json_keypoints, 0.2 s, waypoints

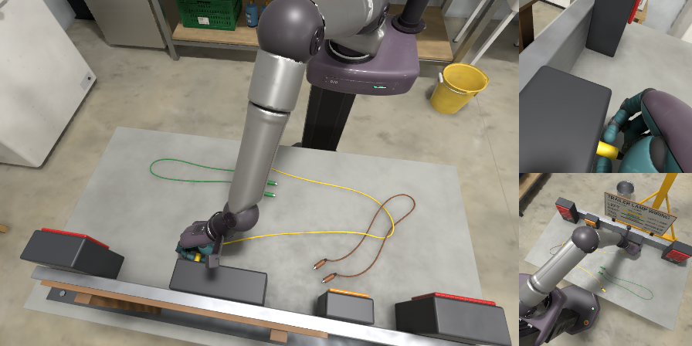R 633 -317 32, 34 -2 -94, -6 -100 0, 8, tips 15 29 107, 18 60 109, 6 45 63, -10 43 56, -22 42 50. Base. Camera 753 -103 772, -47 -12 -87, -19 98 -3
{"arm": {"points": [592.2, -314.5, 144.5, 633.6, -302.5, 31.6, 631.9, -331.0, 31.6], "thumb": [15.1, 29.1, 106.5], "index": [18.2, 60.2, 108.7], "middle": [6.2, 45.0, 62.9], "ring": [-9.7, 43.1, 55.6], "little": [-21.8, 41.7, 50.5]}, "base": [0.0, 0.0, 0.000]}

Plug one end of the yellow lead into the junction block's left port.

{"arm": {"points": [592.5, -314.8, 144.5, 634.4, -298.4, 31.7, 632.0, -335.9, 31.6], "thumb": [17.1, 26.1, 106.5], "index": [17.2, 68.2, 107.7], "middle": [6.2, 45.0, 69.9], "ring": [-9.7, 41.1, 62.6], "little": [-20.8, 39.7, 56.4]}, "base": [0.0, -0.1, 0.000]}
